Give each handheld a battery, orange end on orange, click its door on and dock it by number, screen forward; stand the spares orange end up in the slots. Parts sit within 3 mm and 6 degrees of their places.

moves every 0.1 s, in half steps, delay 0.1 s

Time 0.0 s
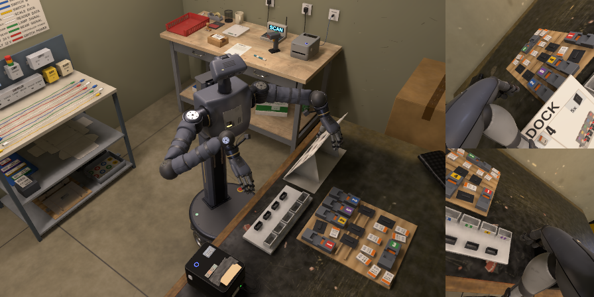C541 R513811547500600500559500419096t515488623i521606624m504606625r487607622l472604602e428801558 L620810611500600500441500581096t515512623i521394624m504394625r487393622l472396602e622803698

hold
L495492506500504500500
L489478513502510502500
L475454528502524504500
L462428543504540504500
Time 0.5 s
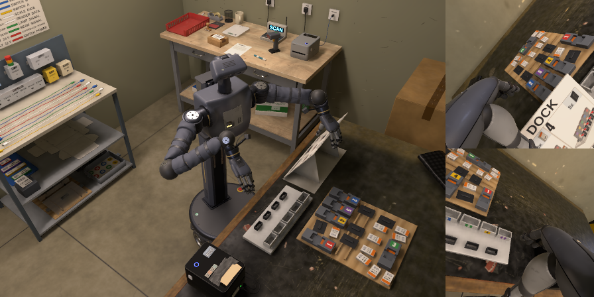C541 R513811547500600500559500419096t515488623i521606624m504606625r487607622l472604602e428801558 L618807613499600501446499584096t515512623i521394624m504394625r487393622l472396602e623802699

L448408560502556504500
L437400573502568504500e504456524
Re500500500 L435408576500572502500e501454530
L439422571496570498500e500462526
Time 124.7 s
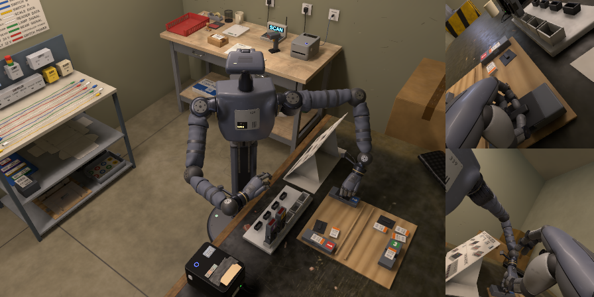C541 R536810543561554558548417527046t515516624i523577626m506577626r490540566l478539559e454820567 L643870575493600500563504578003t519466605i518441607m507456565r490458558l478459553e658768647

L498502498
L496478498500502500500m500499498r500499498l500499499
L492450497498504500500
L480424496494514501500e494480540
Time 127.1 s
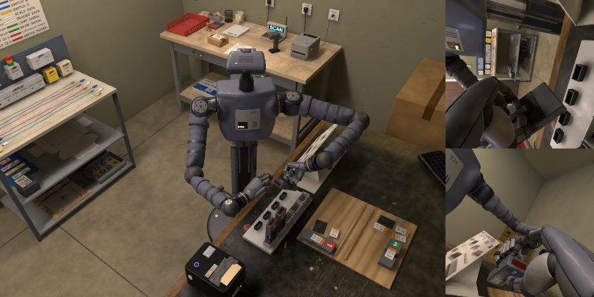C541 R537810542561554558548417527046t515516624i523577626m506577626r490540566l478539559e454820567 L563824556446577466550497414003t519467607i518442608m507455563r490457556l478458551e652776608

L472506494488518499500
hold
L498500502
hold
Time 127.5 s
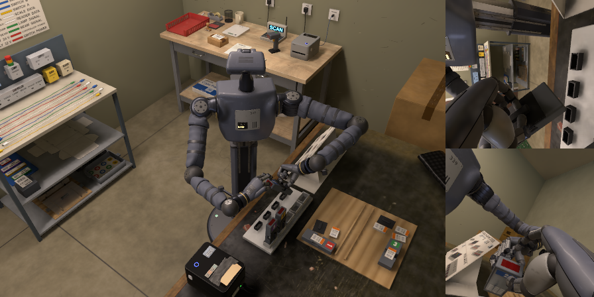C541 R537810542561554558548417527046t515516624i523577626m506577626r490540566l478539559e454820567 L557825554443575467540490409003t519467607i518442608m507455563r490457556l478458551e649776600

hold
hold
R506506503502498498500
R514512505504496498500
R521518510506494499500
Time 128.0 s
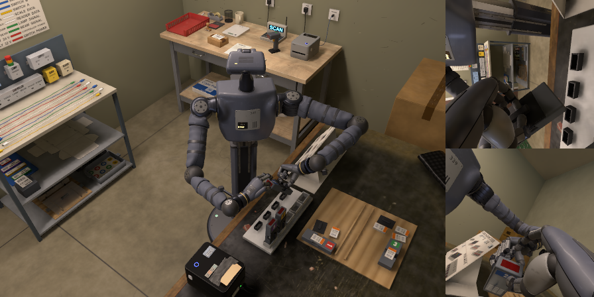C541 R537811542561554559548416527046t515516624i523577626m506577626r490540566l478539559e454820567 L557826555443575467540490409003t519467607i518442608m507455563r490457556l478458551e649777600

R527522514508494499500
R525522516
R518516518t500504500i500495500m500495500
R511510513500500498500t500505500i500494500
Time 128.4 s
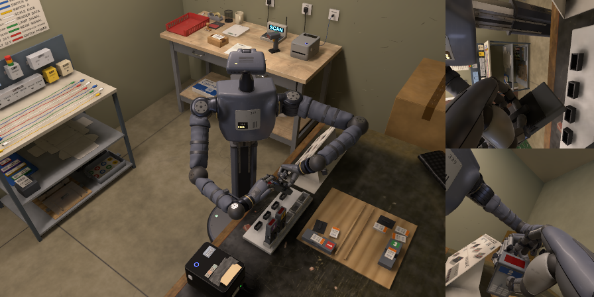C541 R542815545559550563546415525046t515516624i523577626m506577626r490540566l478539559e459822568 L557826555443575467540490409003t519467607i518442608m507455563r490457556l478458551e649777600

R507506509t500505500i500494500m500494500
Rt500504500i500494500m500494500
Rt500504500i500494500m500494500
Rt500504500i500494500m500494500
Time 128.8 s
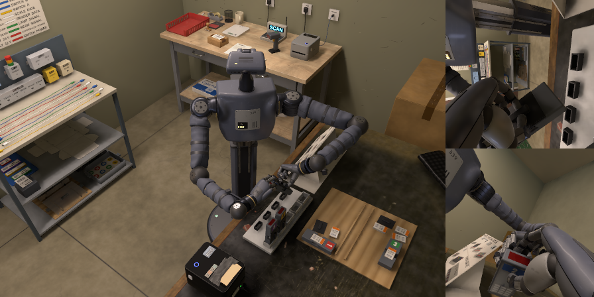C541 R544816547559550563545414525034t515521624i523570626m506570626r490540566l478539559e460823569 L557826555443575467540490409003t519467607i518442608m507455563r490457556l478458551e649777600

Rt500504500i500494500m500494500
Rt500505500i500494500m500494500 Lt500483490i504517489
Rt500501500i500498500m500499500
Rt501516496i499493497m500494497r500500498l501500499
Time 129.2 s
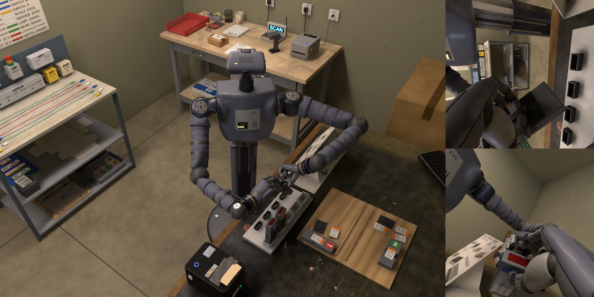C541 R544816547559550563545414525025t515524625i524564626m506564626r490540566l478539559e460823569 L557826555443575467540490409003t519467607i518442608m507455563r490457556l478458551e649777600

Rt503530489i498486494m500487493r500500497l501500497
Rt505539483i497480492m499482491r500500497
Rr500500497l501500497
Rt504538484i497479492m499481491r500500497 L500500500t500487493i503513492
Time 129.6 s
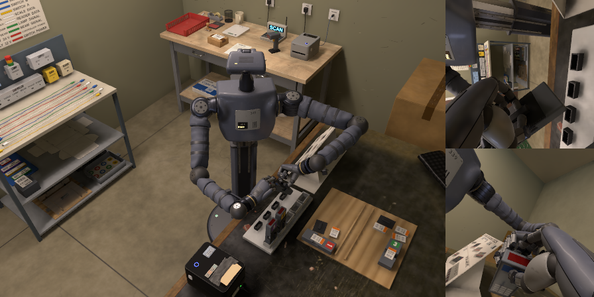C541 R544816547559550563545414525021t515527624i524563625m506563625r490540563l479539557e460823569 L557826555443575467540490409003t519467607i518443609m507455563r490457556l478458551e649776600

Rr500500497l500500498 Lt500495498i501505498
Rr500500497l500500498 L500500500498502502500t500501500i500499500
Lt500503500i500498500
Rt504538483r500501497l500501498 Lt500504501i499496500
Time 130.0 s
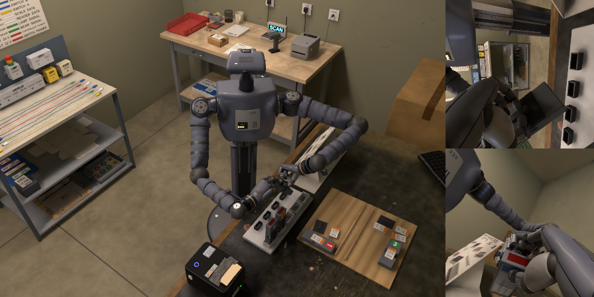C541 R544816547559550563546415525021t515527624i524562625m506563625r490540560l479539554e460823569 L557826555442574466539490409005t519468607i518442609m507455563r490457556l478458551e649777600

Lt500505501i499496500
L500500502t499506499i499492499m500501505r500501502l501502502
R504498502502504502500r499501499l500501499 L504494504t498505499m500502507r500502506l500501503
R508498505503512506500 L511486507502498498500m500502507r500501504l501502506
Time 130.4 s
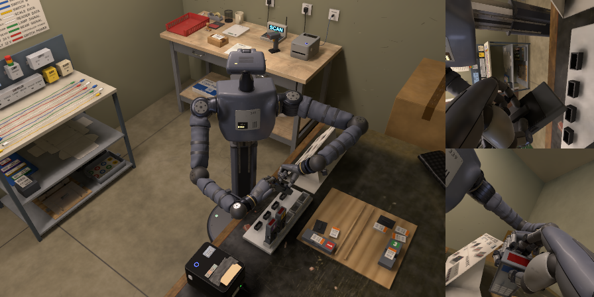C541 R544816547559550563546415525021t515527624i524562626m507563625r490541557l479540552e460823569 L557825555442574466539489409014t519474607i517435608m507456565r490458557l478459552e649777600

R515500509505522512500 L526480506504496496500t499499500m500500506r500501503
R523500512506532519500t505538483r500501499l500501499 L538480501507492493500m500500504r500500502l500500503
R533502515508540525500 L553498489515482487500m500500503l500500502
R539506516509546529500e448512523 L567522474524474482500r500500502
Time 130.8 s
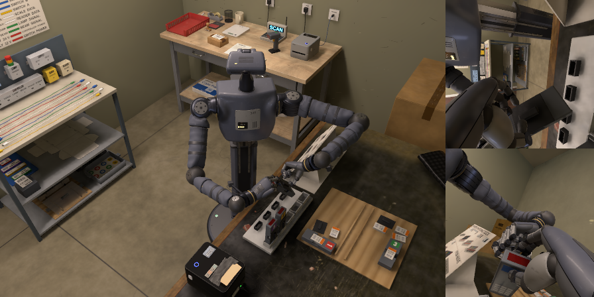C541 R549817549564555554559420512021t515527624i525562626m507563625r490542556l478542551e455826573 L564822555447578467543491410015t517474606i517432608m507457573r490459562l478460558e651775603

R541510516509550529500e446504517 L576550457530466475500r500500502
R541512516509550529500 L579570445535460471500r500500502l501500501
R539512516510548527500 L573580444535462471500r500500502
R537510515508546527500 L569582448531464473500e478512460
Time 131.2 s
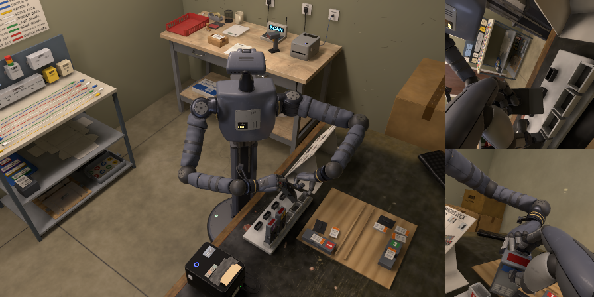C541 R558820552565567535575436483021t515527624i525562626m507563625r490542556l478542551e444827576 L581834546469592476565502424014t517474606i517432608m507457574r490459564l479461559e650775602

R535510515508542525500 L563582451528466474500r500501501e474514457
R535512515508540523500 L558580455526470476500e470520457
R535514515506540523500 L556582457524472478500e464524453
R533516513506540523500 L552582458522474480500
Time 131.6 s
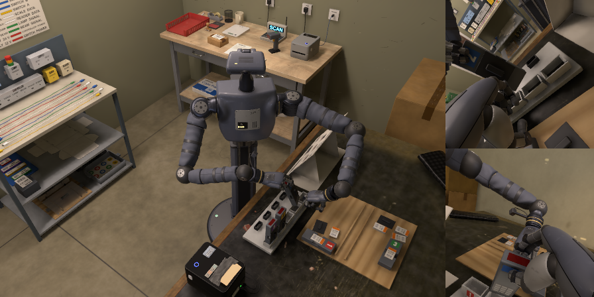C541 R565824554560577520576452457021t515527624i525562626m507563625r490542556l478542551e443823573 L595852536490599492581503441014t517474606i517432608m507457574r490460566l479461559e644779593

R529514509506536519500 L545574466518476482500
R522510506505526514500 L530552477513484487500
R512506505501514508500 L517530487507490493500
R504502502500506504500 L505514494502496496500
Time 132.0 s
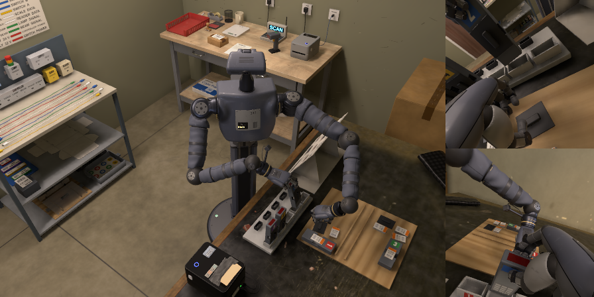C541 R570827556553584511570463439021t515527624i525562626m507563625r490542556l478542551e454830577 L604865530501600504589501455014t517474606i517432608m507457574r490460566l479461559e636786584

hold
hold
hold
hold
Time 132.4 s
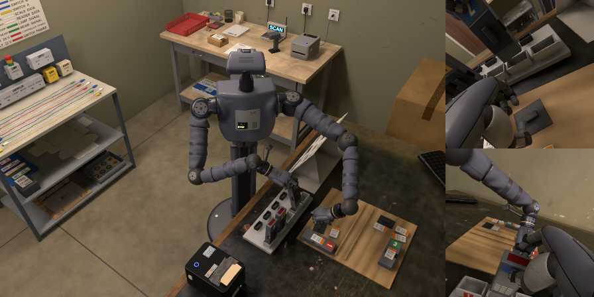C541 R571827556553584510569464438021t515527624i525562626m507563625r490542556l478542551e456831577 L605867530502600505590500456014t517474606i517432608m507457574r490460566l479461559e635787583

hold
hold
R498496502
hold
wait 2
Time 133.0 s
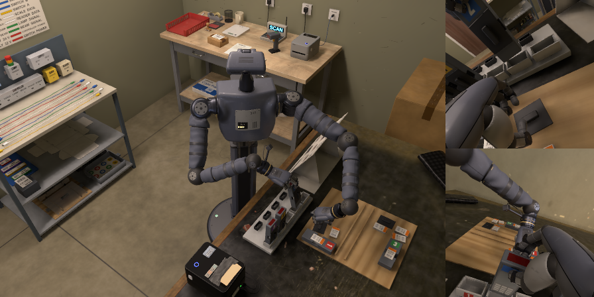C541 R570827556553585510569464438021t515527624i525562626m507563625r490542556l478542551e456831577 L605867530502600505590500455014t517474606i517432608m507457574r490460566l479461559e635787583

R500512498502502496500
R500524498503504494500
R500524500
R498514502
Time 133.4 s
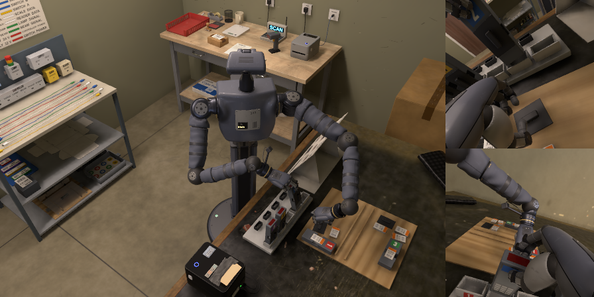C541 R571830555555583510567463436021t515527624i525562626m507563625r490542556l478542551e455832579 L605867530502600505590500455014t517474606i517432608m507457574r490460566l479461559e635787583

R492506499
R486502499t506538483r500501499
R484500501
R488500501
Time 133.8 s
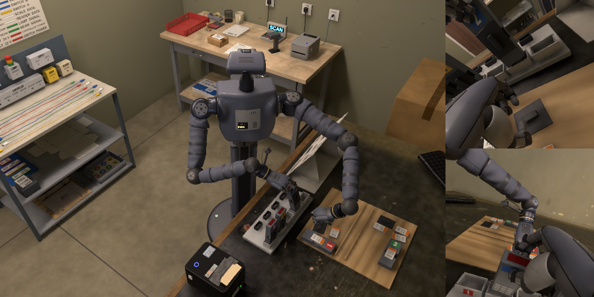C541 R569832555555583510567463436021t515527624i525562626m507563625r490543556l478542551e454833580 L605867530502600505590500455014t517474606i517432608m507457574r490460566l479461559e635787583

R502502496503498508500
R521504492506498519500
R533506491508498525500
R537508493506500525500
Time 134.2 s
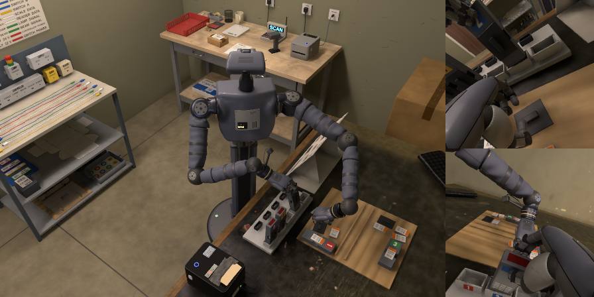C541 R571833554548587513571471436021t515526624i525562625m507563625r490543555l478542551e456831578 L605866530502600505590500455014t517474606i517432608m507457574r490460566l479461559e635787583

R537508493504500524500
R532508497504500520500
R518502498503500512500
hold
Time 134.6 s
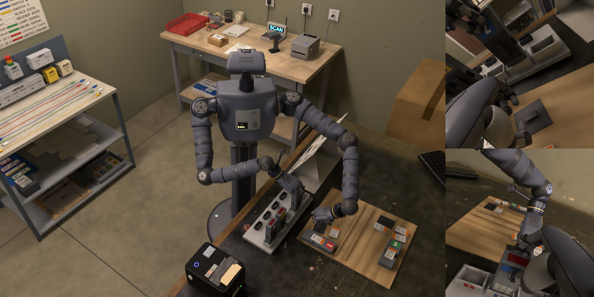C541 R577835553533593516575485435021t516526624i525562625m507562625r490543555l478542551e468826571 L605867530502600505590500455014t517474606i517432608m507457574r490460566l479461559e635787583

R500498500
hold
Rt505537484i496481492m499484492
R500504500t505533487i496483493m499485493 L500508500
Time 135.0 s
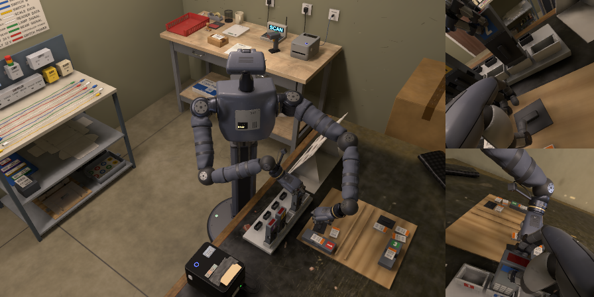C541 R578835553532593516575486435021t516526624i525562625m507562625r490543555l478542551e470825571 L605866530502600505590500455014t517474606i517432608m507457574r490460566l479461559e635787583

R502512500t504524492i497487496m499489496 L500516502500500498500
R502516500t501508498i500495499m499496499 L500526502
R500514500t500499500i501501500m500501500 L500532502
R500508500t500498500i501502500m500502500 L500532502
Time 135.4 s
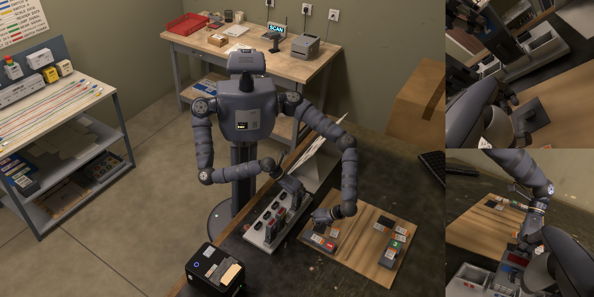C541 R578838553532593516575485435023t516525624i524563626m506563626r490543555l478542551e469826572 L605871530503600505590500455014t517474606i517432608m507457574r490460566l479461559e634788583

Rt500498500i501503500m500503500 L500526500t500496500i500504500
Rt500497500i500504500m500504500 L500520500t500495500i501505500
R500498500t500491500i500511500m500511500r500498504l500498504 L500512500i501505500
R500490502t500494500m500509500r500499503l500499503 Li501505500
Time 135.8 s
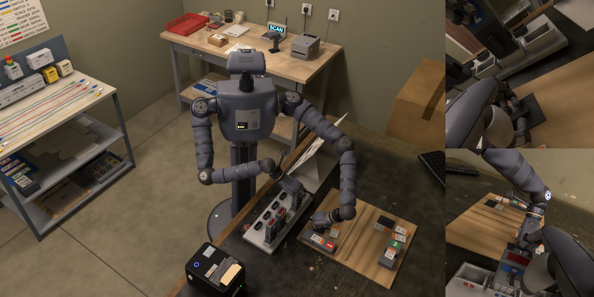C541 R578839553532593516575485435031t516521625i525567626m506567626r490543556l478542551e469826572 L605876530503600505590500455009t517470607i518436608m507457574r490460566l479461559e632792582

R498478502t499500500i499503500m500503500r500498507l501498506 Lt500499500i500505500
R490460497504494500500t500499500i499504500m500504500r500499504l501500503 L500500500t500498500i500505500
R479442492508488501500l500500503 Lt500497500i500505500
R457426484514478499500t500498500r500500502l500500502 Lt500500499i500501500
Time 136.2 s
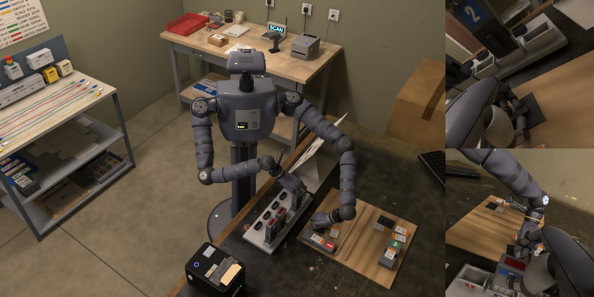C541 R577833553532593519577487437043t515517625i524575626m506575626r490540562l479540556e469824570 L605876530503600505590500455004t517468607i518441608m507457574r490460566l479461559e631792582

R440416480520466496500r500500502 Lt501497498i501504497m500500499r500500499l500500499
R422414475523454488500r500500502 Lt501492496i502508495m500500497r500500497l500500497
R414420472522446476500r500500502l500500501 Lt501489495i502510494
R412430474518444459500r500500502 Lm500500497r500500497l501500497
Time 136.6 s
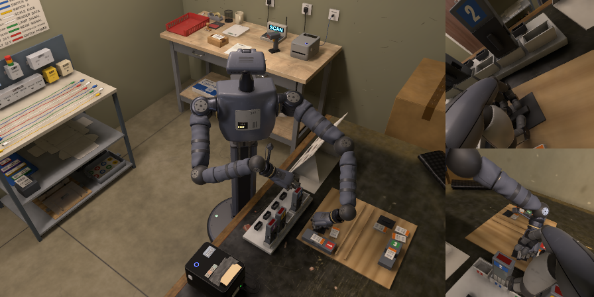C541 R563815549529587539590489458046t515516625i524578626m506578626r490540564l478540558e462816563 L605876530503600505590500455003t518467606i519442608m507457572r490460564l479461557e631792582

R416440476513446447500 Lt501489495i502512494m500500497r500500497l501499498
R424452479503452440500l501499501e476518516 Lm500500497l501499498
R430462480498458434500e486522519 Lm500500497r500500497l500500498
R433472482494466429500e494528522
